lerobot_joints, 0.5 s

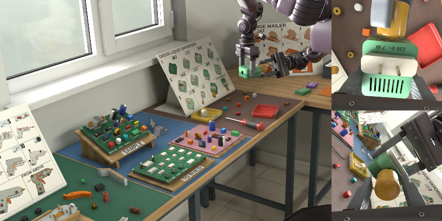R joints 35 52 -77 95 2 38 165, 464 -24 906, 24 97 0, 47 -11 88, 48. L joints 111 12 -128 95 -55 18 -112, 483 56 906, 0 0 -100, -98 22 0, 66. Torso joints 740. Base. Camera -827 1508 1478, 75 -56 -36, -62 -78 -6
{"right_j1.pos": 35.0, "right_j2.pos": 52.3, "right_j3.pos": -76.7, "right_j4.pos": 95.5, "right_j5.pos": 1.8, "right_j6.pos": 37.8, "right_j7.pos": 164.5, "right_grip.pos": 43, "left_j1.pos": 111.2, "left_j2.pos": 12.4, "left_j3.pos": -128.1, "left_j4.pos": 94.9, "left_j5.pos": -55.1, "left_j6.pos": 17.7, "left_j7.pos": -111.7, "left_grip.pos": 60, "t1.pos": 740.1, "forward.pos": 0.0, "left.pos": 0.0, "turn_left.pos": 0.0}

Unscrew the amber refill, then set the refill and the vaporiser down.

{"right_j1.pos": 34.8, "right_j2.pos": 52.2, "right_j3.pos": -76.5, "right_j4.pos": 95.4, "right_j5.pos": 1.7, "right_j6.pos": 37.8, "right_j7.pos": 164.5, "right_grip.pos": 7, "left_j1.pos": 111.2, "left_j2.pos": 12.5, "left_j3.pos": -128.1, "left_j4.pos": 94.9, "left_j5.pos": -55.0, "left_j6.pos": 17.7, "left_j7.pos": -111.7, "left_grip.pos": 51, "t1.pos": 740.5, "forward.pos": -0.1, "left.pos": 0.1, "turn_left.pos": 0.0}
